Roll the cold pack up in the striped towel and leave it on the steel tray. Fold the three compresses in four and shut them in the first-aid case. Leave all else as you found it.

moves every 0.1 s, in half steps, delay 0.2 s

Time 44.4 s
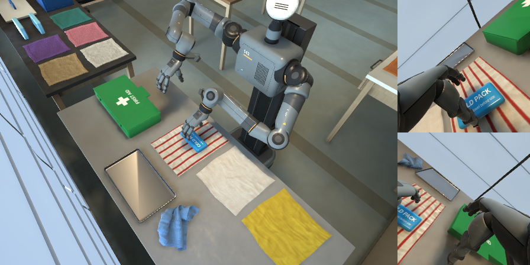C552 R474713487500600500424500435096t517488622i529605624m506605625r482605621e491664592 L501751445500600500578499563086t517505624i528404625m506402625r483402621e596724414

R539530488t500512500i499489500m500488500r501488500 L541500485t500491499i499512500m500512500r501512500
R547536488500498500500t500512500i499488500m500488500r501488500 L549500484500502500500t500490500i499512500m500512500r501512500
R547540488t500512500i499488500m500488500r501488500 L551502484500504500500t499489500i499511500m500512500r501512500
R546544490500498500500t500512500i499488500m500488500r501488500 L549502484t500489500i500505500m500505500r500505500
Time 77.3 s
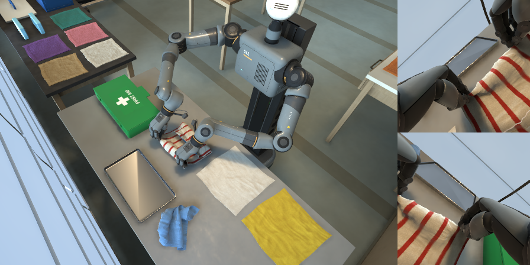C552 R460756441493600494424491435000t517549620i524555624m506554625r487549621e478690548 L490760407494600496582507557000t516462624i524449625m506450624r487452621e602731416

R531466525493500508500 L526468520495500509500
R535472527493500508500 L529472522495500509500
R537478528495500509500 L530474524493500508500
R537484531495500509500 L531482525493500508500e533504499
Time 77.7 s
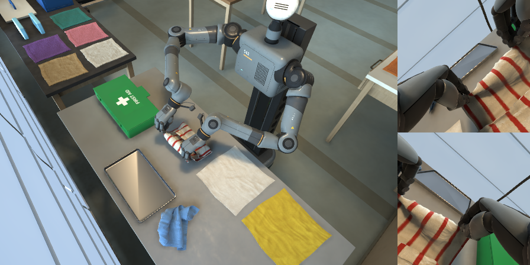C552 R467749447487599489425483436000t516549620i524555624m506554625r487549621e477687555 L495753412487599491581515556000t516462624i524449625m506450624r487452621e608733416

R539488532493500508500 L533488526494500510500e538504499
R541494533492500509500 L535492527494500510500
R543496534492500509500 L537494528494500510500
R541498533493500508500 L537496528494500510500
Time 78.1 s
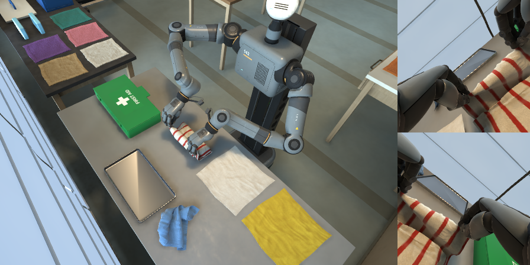C552 R475746453481597483426474437000t516549620i524555624m506554625r487549621e477685562 L502750417480597486580524555000t516462624i524449625m506450624r487452621e616734416

R539502532493500508500 L537500528492500509500
R539514532494500510500 L535506527492500509500
R538522529494500510500 L533512526492500509500
R530524524493500508500 L527516521495500509500
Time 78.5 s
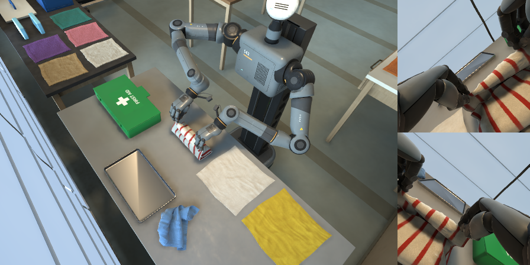C552 R484746460474594478429466439000t516549620i524555624m506554625r487549621e478686566 L510750423473594481578533553000t516462624i524449625m506450624r487452621e625737419

R526522515494500506500e499502495 L520516517496500507500
R525522512495500504500e493446457 L519516516497498505500
R527522509496500502500e495394418 L518516513497498505500
R519518511497500505500e510372392 L517516510497500505500
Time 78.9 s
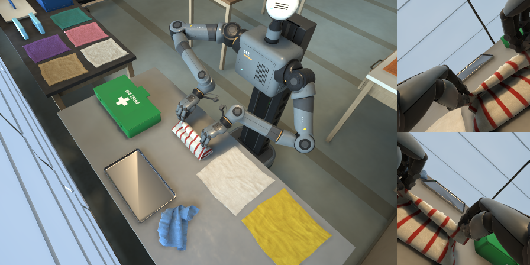C552 R490751464470591473430459441000t516549620i524555624m506554625r487549621e478683563 L515753428468592477576540552000t516462624i524449625m506450624r487452621e633739422

R512518514497502505500e524386389 L516514509497500505500
R509520517497502505500e533416396 L515516511497500505500
R510526518499502506500e538444395 L515520514494500506500
R511532516499502506500e544468394 L515526514494500506500
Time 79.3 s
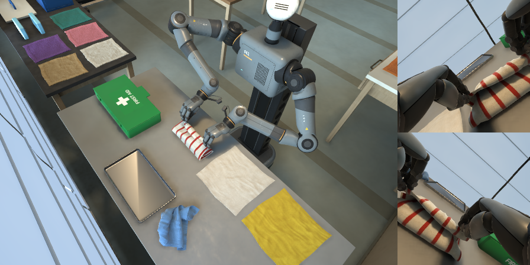C552 R493755467467589470432455442000t516549620i524555624m506554625r487549621e482660541 L518756430464590475574544551000t516462624i524449625m506450624r487452621e637740425

R513530510497502505500e539488409 L513524510496500507500
R512524507498500503500e532500433 L510522506497500505500
R508516507499500502500e518504462 L506516506
R504510505e509506480 L502508504499500502500
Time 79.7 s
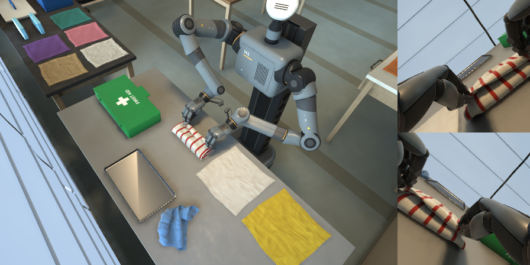C552 R496762470463587468434451443000t516549620i524555624m506554625r487549621e490656522 L521762432460587472572549549000t516462624i524449625m506450624r487452621e642741428

hold
L502502501
R500500500499500502500
R500500500
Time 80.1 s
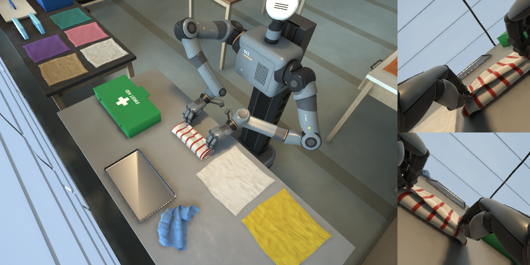C552 R496763470463587468434451443000t516549620i524555624m506554625r487549621e491657519 L521763432459587471572550549000t516462624i524449625m506450624r487452621e643741428

hold
hold
R503504502501500498500 L502502501
R504506505 L503504502
R504508505504500498500 L502506504
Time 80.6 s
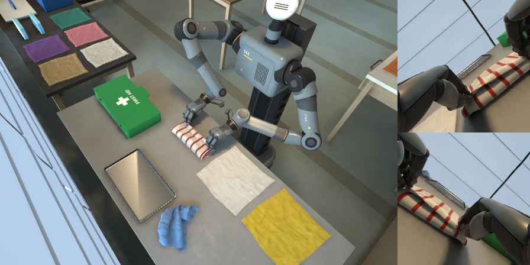C552 R496763470462587467434450444000t516549620i524555624m506554625r487549621e491657519 L521763433459587471572550549000t516462624i524449625m506450624r487452621e643741428

R506510506 L502506504
R507510504502500497500 L504506505
R505508503 L504508505
R503504502
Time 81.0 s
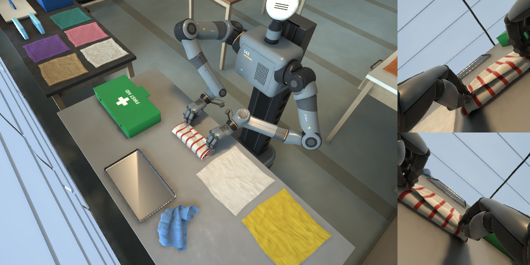C552 R497765471464588469433452443000t516549620i524555624m506554625r487549621e491658519 L522764433459587471572550549000t516462624i524449625m506450624r487452621e644741429

hold
hold
hold
R502500501503500499500t504517491i499486494m500492496r500502500 L502500501503500499500t505471486i499517492m500506496r500498500
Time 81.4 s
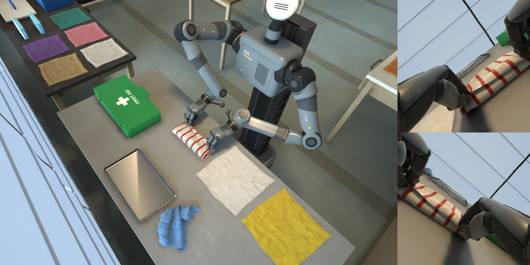C552 R498766471465588469433453443000t516549620i524555624m506554625r487549621e490659519 L522765434459587472572550549000t516462624i524449625m506450624r487452621e644742429

R502500501505500496500t502500498i500497497m500502498r499509501 L502500504504500498500t503487494i500502498m500496499r499492500
R502498501503500495500t501481503i501510500m500512500r499517501 L502500504502500497500t501507499i501487500m500487500r498479502
R502498504503500495500t500475503i501514500m500514500r498519501 L502500504502500497500t501515501i502482500m500483501r499484500
R502498504505500496500i501513501m500513501r499512499 L502498504503500495500t501519501i502481499m500483501r499491499
R502498501505500496500 L503498502505498496500t500512501i501489500m500490501r499494499e495496493
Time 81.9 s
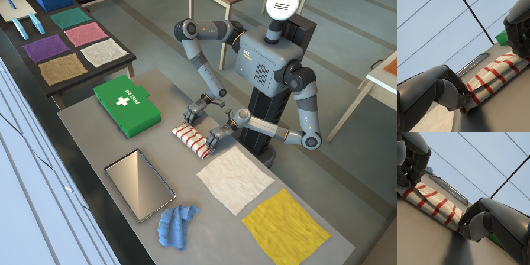C552 R498766472467590471432456441003t517541621i525560624m506560624r486561622e490657520 L523765434461588473572547550003t517463622i524443625m506442624r486439622e644742429

R503498499r500502499 L503498502505498496500t500504500i500497500m500496500e497496494
R502498501502500497500r500501500 L502500504503500495500t500499500
R503498502503500495500 L502500504502500497500
R502500501505500496500 L502500504502500497500t500499500
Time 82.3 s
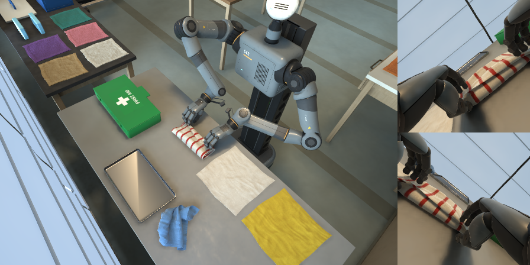C552 R499765472469591474431460440029t516524623i526570624m506570624r485570621e490655521 L523765435464590476574543552032t517478624i526429625m506429625r485430621e643741428

R502500501
hold
hold
L502500501
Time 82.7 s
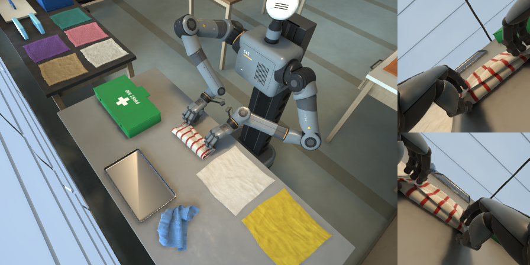C552 R499765472471593476430463439030t516524623i526570624m506570625r485570621e491654521 L524765435466591477574541552030t517477624i526430625m506429625r485430621e643741428

hold
R504498505502500497500 L502496501501500498500
R509498508503500495500 L502490501502500497500
R510494515505498491500 L502482504503500495500
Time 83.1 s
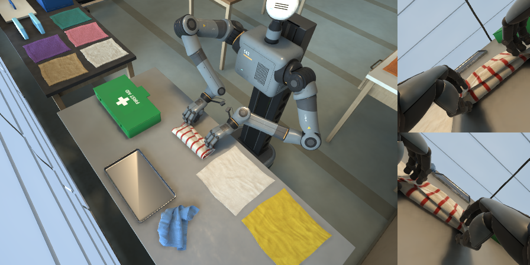C552 R499765473472593476430463439030t516524623i526570624m506570625r485570621e490654522 L524765436466591477575541552030t517477624i526430625m506429625r485430621e643741428

R506488522509498489500 L503478506504498493500
R490476529510498487500 L501478510505498491500
R474466533509498489500 L495484513508498491500
R464458534511496490500 L487490518507498492500
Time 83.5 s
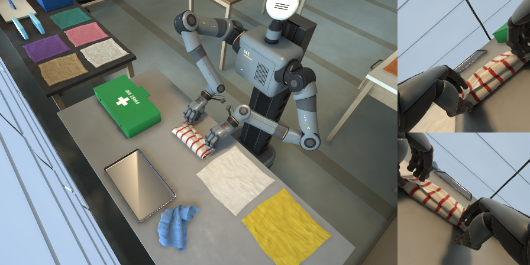C552 R501763476478596481428471437030t516524623i526570624m506570625r485570621e490647529 L525761437470593479576536554030t517477624i526430625m506429625r485430621e640742428

R461456535511496490500e511442599 L480492518504498493500
R459458534509498489500e506464617 L473496522504496493500
R459464534508498491500e505484619 L469496526505496491500
R457466533507498492500e509494612 L466496526505498491500
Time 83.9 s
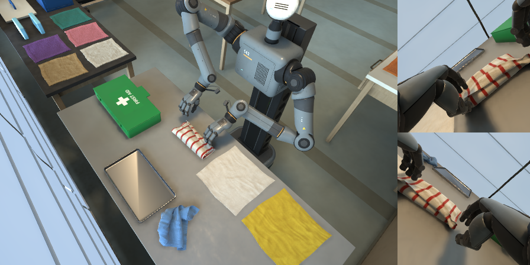C552 R493755484486598487428481434030t516524623i526570624m506570625r485570621e492636550 L522759440476595483577530557030t517477624i526430625m506429625r485430621e631745429

R457468530507500492500e514502603 L464496525506498494500
R456468528507500492500e514520606 L468498523506496494500
R453470528507498492500e511544615 L471500522504496493500
R451472529507498492500e512558609 L472504523503496495500
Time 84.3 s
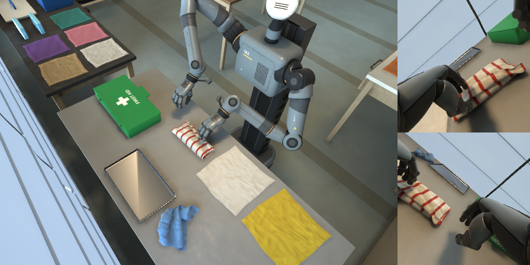C552 R483746492493600493427490432030t516524623i526570624m506570625r485570621e495637574 L514758447482598487576522561030t517477624i526430625m506429625r485430621e618748432

R450474531507498495500e516556588 L475508523504496498500
R454476527507498495500e515548565 L482514519504496498500
R461480519506498494500e511536544 L485516514
R471488513e507524527 L489514510501498498500
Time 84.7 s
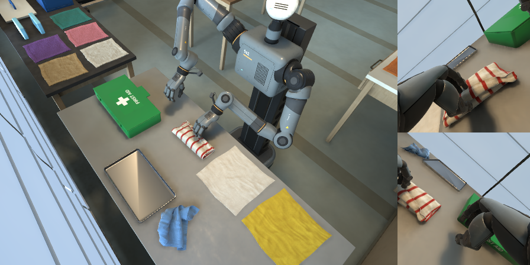C552 R473741498498600498427497431030t516524623i526570624m506570625r485570621e498649593 L508760452486598489575518563030t517477624i526430625m506429625r485430621e611749435

R481492509503498499500e504514516 L494508506
R490496506e501506505 L498504503
Re501502503
hold
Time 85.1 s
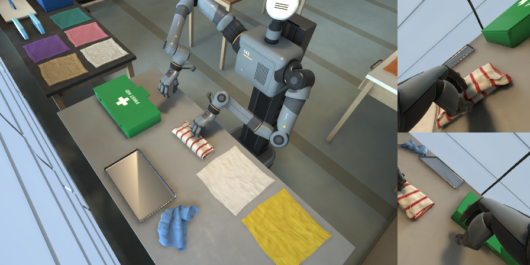C552 R468739501500600500428500431030t516524623i526570624m506570625r485570621e499652597 L507762453487598489575517564030t517477624i526430625m506429625r485430621e609749437

hold
L500502500
L502506501
L503510502
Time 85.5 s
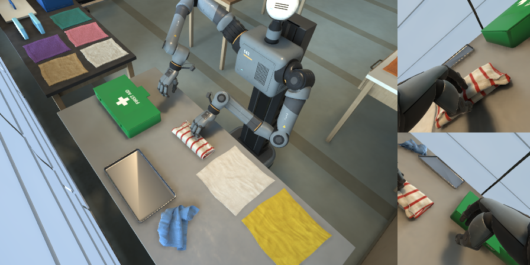C552 R468739501500600500428500431030t516524623i526570624m506570625r485570621e499653597 L507763453487598489575517564030t517477624i526430625m506429625r485430621e609749437

L505510503
L503508502
hold
hold
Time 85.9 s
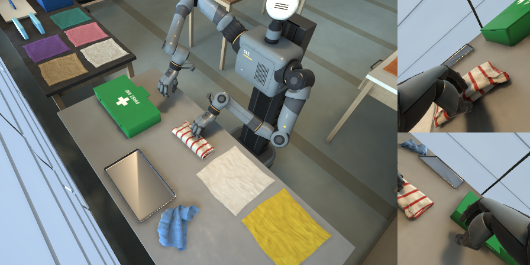C552 R468739501500600500428500431030t516524623i526570624m506570625r485570621e499652597 L508764454487599489575517564030t517477624i526430625m506429625r485430621e610749437

L500500500
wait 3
L500502500
hold
hold
Lm500501500
hold
hold
L505500503
L509500508
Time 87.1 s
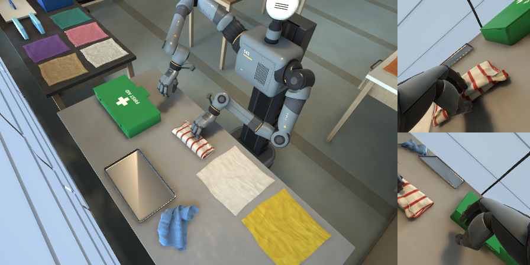C552 R468739501500600500428500431030t516524623i526570624m506570625r485570621e499652597 L508765454487598489575517564030t517477624i526430625m506430624r485430621e610749437

L511500509501498498500
L511500509
L510500511
L511502509
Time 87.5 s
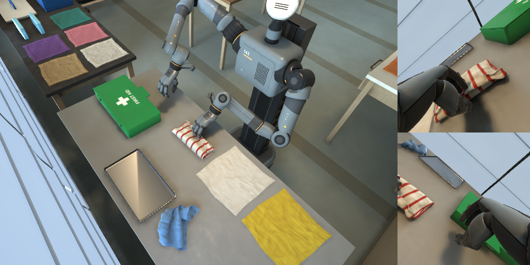C552 R468739501500600500428500431030t516524623i526570624m506570625r485570621e499652597 L510765456487599489574517565030t517477624i526430625m506430624r485430621e611750438

L511504509
L509504508501500498500
L508506507
L508508507504500498500
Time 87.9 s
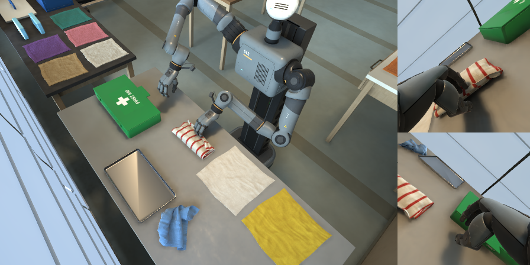C552 R468739501500600500428500431030t516524623i526570624m506570625r485570621e499652597 L512766457488599489575516565030t517477624i526430625m506430624r485430621e612751439

L507510504
L505510503502500497500
L505512503502500497500
L502512504
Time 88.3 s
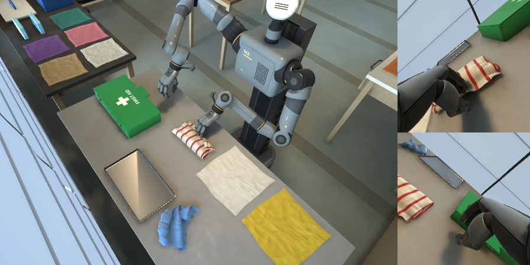C552 R468739501500600500428500431030t516524623i526570624m506570625r485570621e499652597 L514768458490599491575513565030t517477624i526430625m506430624r485430621e614751439

L502510501501500498500
Lm500499500
hold
hold
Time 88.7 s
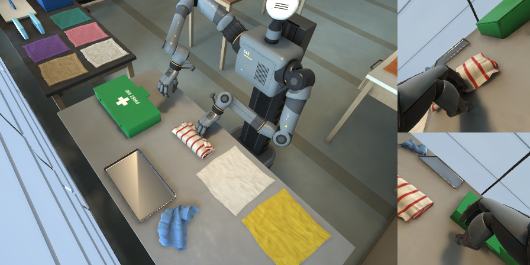C552 R468739501500600500428500431030t516524623i526570624m506570625r485570621e499652597 L514769459491599492575512565030t517477624i526430625m506431624r485430621e614751440

L499498497
L500494496m500499501
L502488489501500503500
L505486484498502503500m500499501
L509486477498500503500
L512488472498498503500
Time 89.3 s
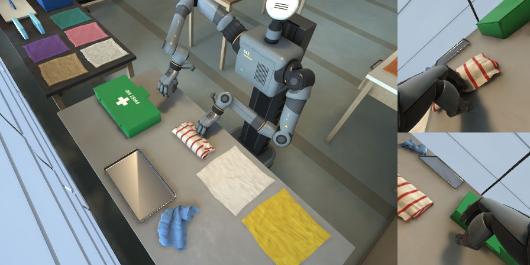C552 R468739501500600500428500431030t516524623i526570624m506570625r485570621e499652597 L514767457490599491575513565030t517477624i526430625m506430625r485430621e615751439

L515492470498498503500m500500499e521492480
L517496468496498502500e524490479
L515496467
L518500466
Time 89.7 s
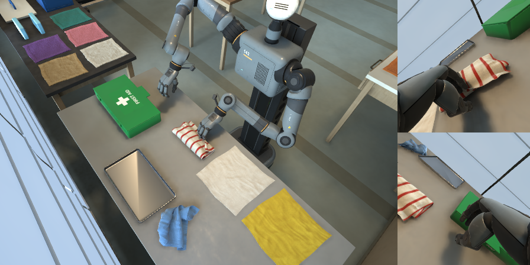C552 R468739501500600500428500431030t516524623i526570624m506570625r485570621e499653598 L517765451488599490574516565030t517477624i526430625m506430625r485430621e620749435

L521502464
L524504463
L523506469
L523508476
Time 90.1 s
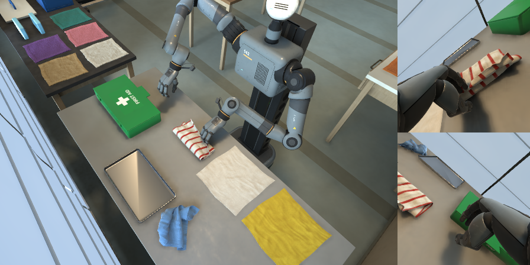C552 R468739501500600500428500431030t516524623i526570624m506570625r485570621e499653598 L521765444487599489574517565030t517477624i526430625m506430624r485430621e627748432

L525510489
L528512500i500501500m500501501
L531516507503498495500i500503500e526494499
L532516512
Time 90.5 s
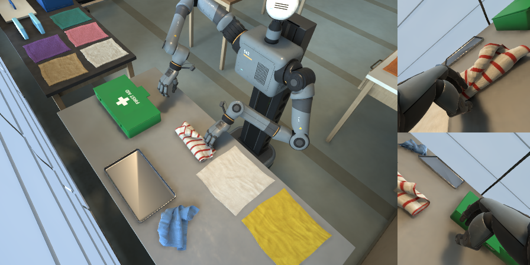C552 R468739501500600500428500431030t516524623i526570624m506570625r485570621e499653598 L526765440486598489574518565032t517477624i526427625m506429624r485430621e634746432

L525514517505500491500i499508499
L517510519507500488500i499511498m500500499
L509510517506500490500i499512498
L504508514504500493500i499510498
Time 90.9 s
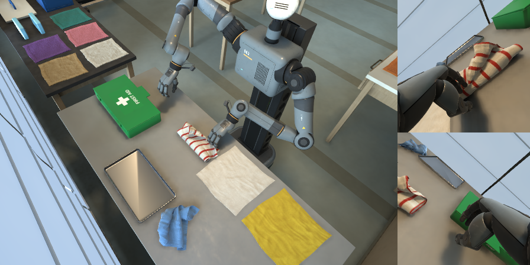C552 R469739501500600500428500431030t516524623i526570624m506570625r485570621e499652597 L531765442488599491574515566033t517477624i526423626m506430625r485430621e636746432

hold
Li500498501
Li500495501
hold
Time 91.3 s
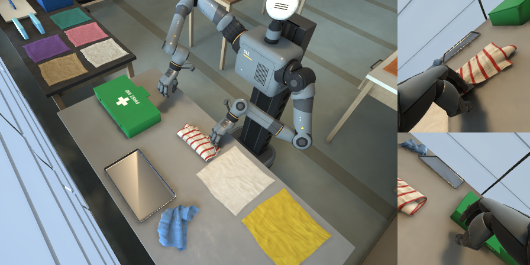C552 R468739501500600500428500431030t516524623i526570624m506570625r485570621e499652597 L532767445492599493574511566027t517477624i525435623m506430624r485430621e635747433

hold
hold
hold
L499496502501500498500t500503500i500497500m500497500r500497500
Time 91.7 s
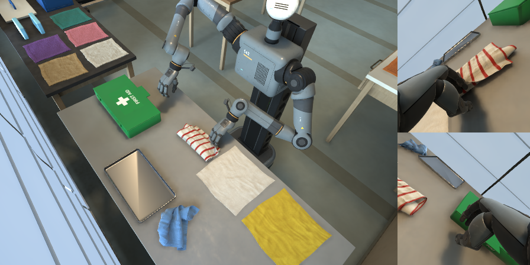C552 R468739501500600500428500431030t516524623i526570624m506570625r485570621e499652597 L532766445492599493574510566029t517477624i526430624m506430624r485430621e635746433

L499492502t500509500i501491500m500491500r499491500
L499484502503500499500t500514500i501486500m500486500r499488500
L496478502t500517500i502483500m500483500r499484500
L494474503501500498500t500518500i502482500m500482500r498483500
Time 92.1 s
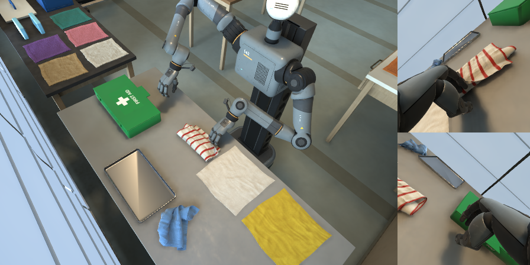C552 R468739501500600500428500431030t516524623i526570624m506570625r485570621e499652597 L532765445493600494574509566040t517482624i526425624m506425624r485424621e634747433

L492474502502500497500t500517500i501486501m500482500r498482499
L489478503503500495500t500518498i501486500m500482500r498482499
L484484504502502497500
L479488504504502498500i501493498
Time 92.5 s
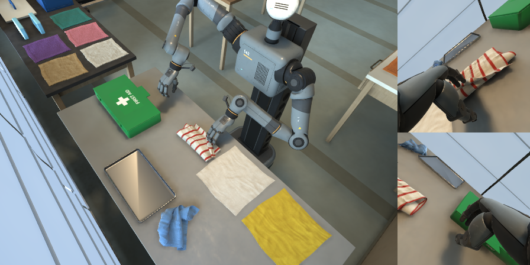C552 R468739501500600500428500431030t516524623i526570624m506570625r485570621e499652597 L530759446495600496574506566089t517506624i528401625m506399625r483400621e628748433

L475490504r500498500
L468490502502500497500
L464492502
L462492501502502497500
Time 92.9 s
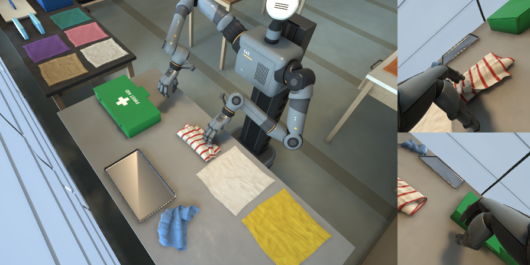C552 R468739501500600500428500431030t516524623i526570624m506570625r485570621e499652597 L525757447497600498575504566096t517512622i529398625m506393624r482393621e620748433

L462494501
L463496497503500499500
L465498496503500499500e465492496
L468498495501502498500
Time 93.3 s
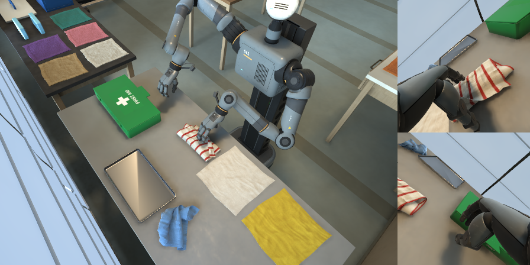C552 R468739501500600500428500431030t516524623i526570624m506570625r485570621e499652597 L517756447499600499576501565096t517513622i529398625m506393624r482393621e611748434

L469502493
L472508493
L474512494
L478512494
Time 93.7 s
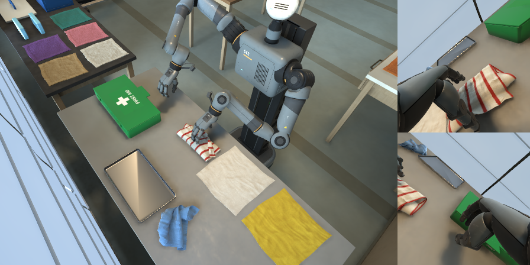C552 R468739501500600500428500431030t516524623i526570624m506570625r485570621e499653597 L510756445500600500576499565096t517513622i529398625m506393624r482393621e605746433

L481512493
L487508495
L492506498
hold
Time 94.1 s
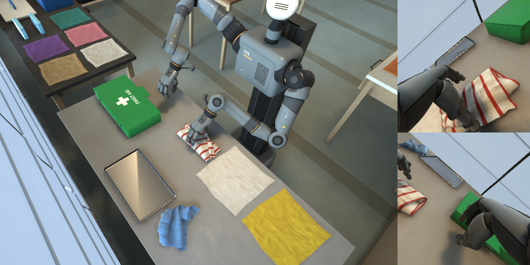C552 R468739501500600500428500431030t516524623i526570624m506570625r485570621e499653597 L505759444500600500576500565096t517513622i529398625m506393624r482393621e603746433

hold
hold
hold
hold
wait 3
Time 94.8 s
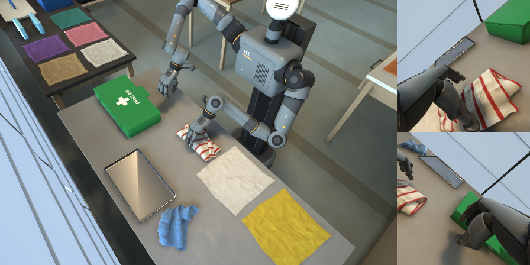C552 R468739501500600500428500431030t516524623i526570624m506570625r485570621e499653597 L505759444500600500576500565096t517513622i529398625m506393624r482393621e603746433

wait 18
L503504499500498500500
L504508500500496500500
L505510503500496500500
L503510502500496500500
L502512501500496500500
L502512501
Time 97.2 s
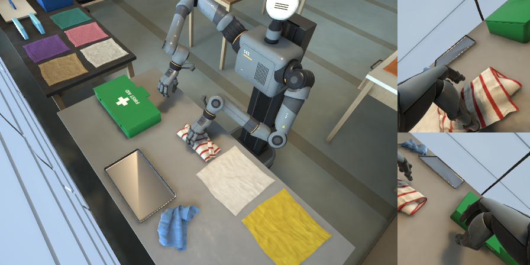C552 R468739501500600500428500431030t516524623i526570624m506570625r485570621e499653597 L506761444500600500574500567096t517513622i529398625m506393624r482393621e604746434

L502512501500496500500
L503512499
L502510501500498500500
L499510502
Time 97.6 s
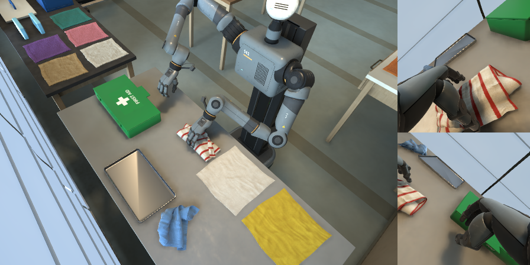C552 R468739501500600500428500431030t516524623i526570624m506570625r485570621e499653597 L506764444500600500572500569096t517513622i529398625m506393624r482393621e605747435

L499510502
L499512502
L499512502
L499510502
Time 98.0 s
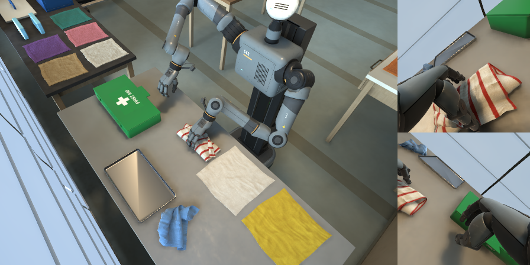C552 R468739501500600500428500431030t516524623i526570624m506570625r485570621e499653597 L506766445500600500572500569096t517513622i529398625m506393624r482393621e605747435

L499510502
L498512503
L496510502
L497508501
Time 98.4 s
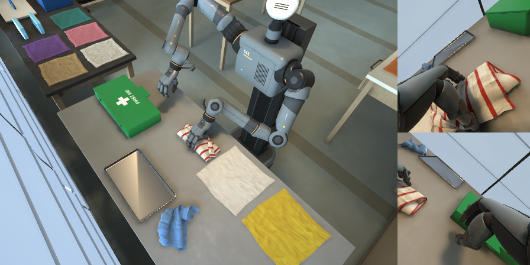C552 R468739501500600500428500431030t516524623i526570624m506570625r485570621e499653597 L506768445500600500572500569096t517513622i529398625m506393624r482393621e606748436

Li501495498
Li501494498
L502500501i501494498
Li500496499
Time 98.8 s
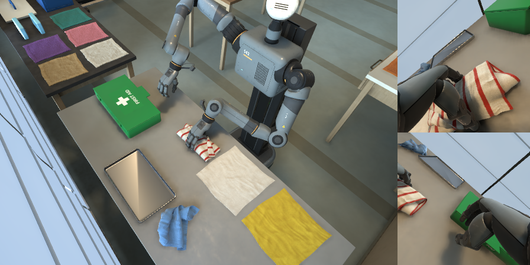C552 R468739501500600500428500431030t516524623i526570624m506570625r485570621e499653597 L505770445500600500572500569096t517513622i529397625m506393624r482393621e606748436

Li500499500
Lt500493502i500503501m500502500r500502500
Lt500489502i499506502m500505500r500505500
Lm500505500r500505500
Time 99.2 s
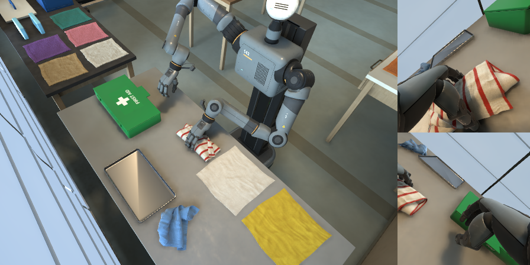C552 R468739501500600500428500431030t516524623i526570624m506570625r485570621e499653597 L505770445500600500572500569096t517513622i529393623m506393624r482393621e606748436

Lt500494500i500504500m500505500r500505500
Lt500496500i500503500m500505500r500505500
Lt500496500i500502499m500505500r500505500
Lt500496500m500505500r500505500
